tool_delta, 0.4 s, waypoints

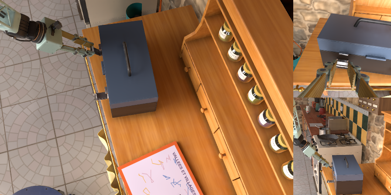R -226 1227 750, 71 69 13, 18 0 -98, 36. Camera 1358, 4 92 38, 100 -4 0

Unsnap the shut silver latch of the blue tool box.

R467500515500499500490
